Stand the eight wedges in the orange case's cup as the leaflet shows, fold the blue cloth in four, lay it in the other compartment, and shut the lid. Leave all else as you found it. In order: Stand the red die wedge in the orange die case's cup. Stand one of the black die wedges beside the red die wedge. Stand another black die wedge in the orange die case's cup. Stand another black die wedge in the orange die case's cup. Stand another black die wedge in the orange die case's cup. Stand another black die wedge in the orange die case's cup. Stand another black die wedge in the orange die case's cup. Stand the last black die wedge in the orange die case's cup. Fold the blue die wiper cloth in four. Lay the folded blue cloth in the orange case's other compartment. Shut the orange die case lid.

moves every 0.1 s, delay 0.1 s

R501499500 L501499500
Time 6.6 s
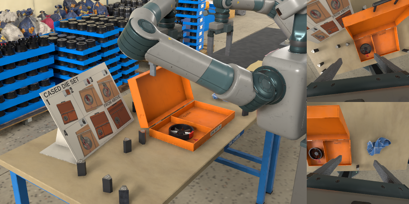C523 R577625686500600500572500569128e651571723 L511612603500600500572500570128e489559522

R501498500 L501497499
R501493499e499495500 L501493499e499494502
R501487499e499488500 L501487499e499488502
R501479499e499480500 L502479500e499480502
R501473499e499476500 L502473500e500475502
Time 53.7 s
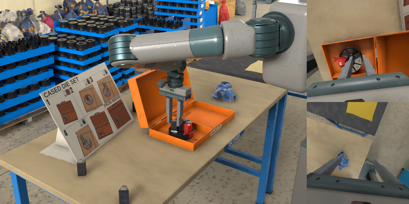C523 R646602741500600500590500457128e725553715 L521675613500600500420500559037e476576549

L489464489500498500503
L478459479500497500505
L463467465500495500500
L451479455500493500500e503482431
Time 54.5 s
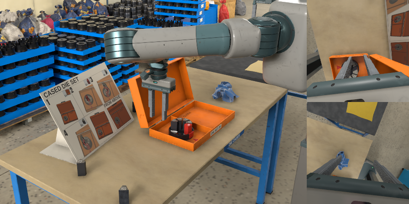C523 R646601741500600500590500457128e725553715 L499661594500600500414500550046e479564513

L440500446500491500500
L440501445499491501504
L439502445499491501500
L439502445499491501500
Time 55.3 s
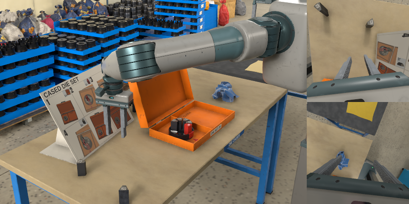C523 R646601741500600500590500457128e725553715 L459662559501600500405500532050e491566484

L440506446499494501500e503498493
L443509448
L456516460
L472521474
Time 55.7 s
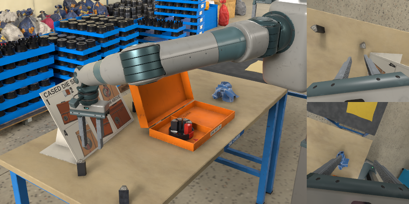C523 R645601741500600500590500457128e725552715 L440665542501600500403501526050e492565483

L487518487500500501500
hold
hold
hold
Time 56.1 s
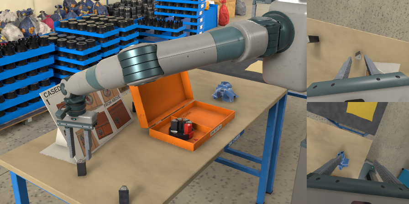C523 R645601741500600500590500457128e725553715 L435670537500600500403500525050e491566484

hold
hold
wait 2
L502499501
hold
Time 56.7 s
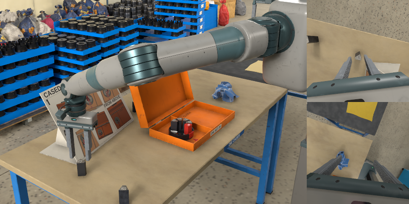C523 R645601741500600500590500457128e725553715 L435670537500600500403500525050e491566484

hold
hold
hold
L500507499500499500500
L500515498
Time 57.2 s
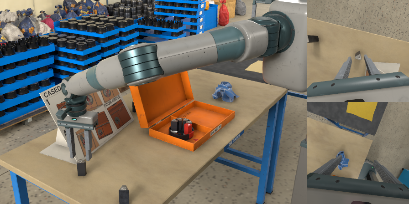C523 R645601741500600500590500457128e725552715 L435670537500600500403500525050e491567484

L500520498
L500518499500499500500
L501512499
L501507499500499500460
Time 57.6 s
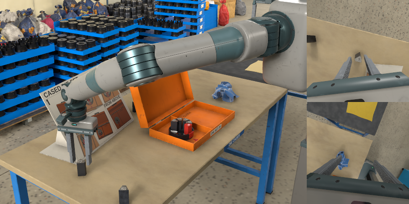C523 R645601741500600500590500457128e725553715 L435676537500600500403500524050e490568486

L501502499500500500460
L501500500500500500468
hold
L503497501
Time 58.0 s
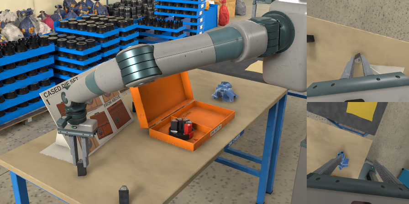C523 R646601741500600500590500457128e725553715 L435677537500600500403500524027e490568487

L511483508
L522468517
L536462529500497500500
L549466539500495500500
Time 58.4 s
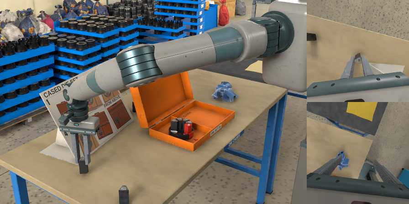C523 R645601741500600500590500457128e725553715 L439672540500600500403500524027e492567484

L557475545500492500500
L560480548501491500500e495495506
L561483549501490500500e492495512
L562484549501490499500e488495520
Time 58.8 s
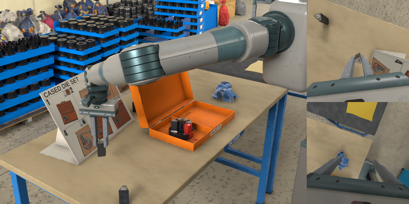C523 R646601741500600500590500457128e725552715 L456664554499600499401499515027e491565484

L562485549500490499500
L562486549500490499500
L562487549500490499500
L562488549501490499500e479496545
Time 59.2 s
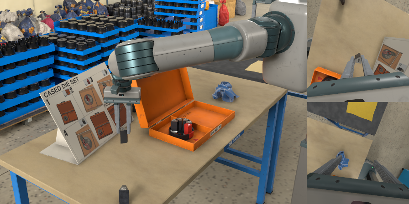C523 R645601741500600500590500457128e725553715 L476660571500600499400500504027e486564493

L562488549501490499500
L562488549501490500500
L563489549500490500500
L563490549500491500500e481499572
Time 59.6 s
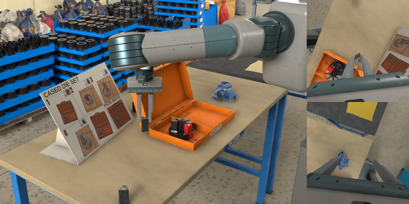C523 R645601741500600500590500457128e725553715 L496656587500600500400500493027e479563510

L562492549500493499500e485499578
L560496547e489499579
L547505535
L531514522
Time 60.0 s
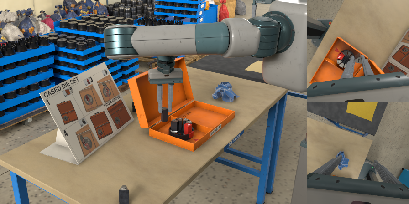C523 R646602741500600500590500457128e725553715 L515654603500600499401500485027e475563535

L515514510
hold
hold
L500500499501500500500
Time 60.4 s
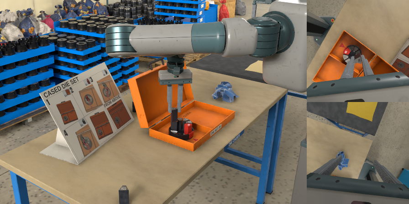C523 R646602741500600500590500457128e725553715 L521659608500600499401500485027e475566541

hold
hold
hold
hold
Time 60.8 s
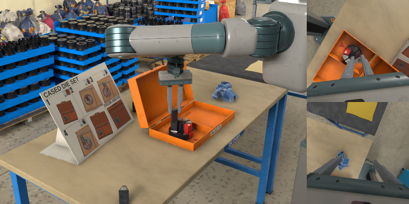C523 R646602741500600500590500457128e725553715 L521659608500600500401500485027e475566540

hold
L500499497
hold
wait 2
L500498499
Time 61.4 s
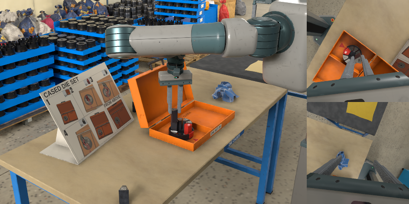C523 R646602741500600500590500457128e725553715 L521659607500600500401500485027e475566540

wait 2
L500504499
L501511499
L501520498
L501526498
L500529498
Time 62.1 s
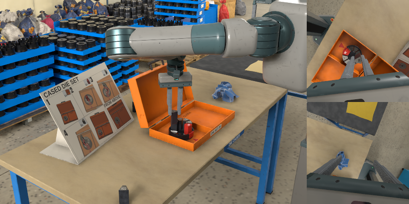C523 R646602741500600500590500457128e725553715 L521663607500600500401500485027e475570541

L500528499
L500524499e502514506
L501519499e501508506
L500513499e501506505
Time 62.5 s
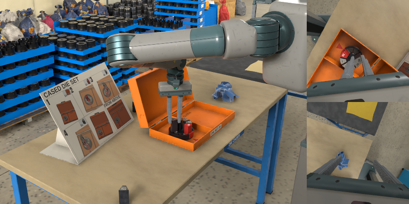C523 R646602741500600500590500457128e725553715 L521672607501600500401500485027e476575542

L500509499500500501510
hold
hold
hold
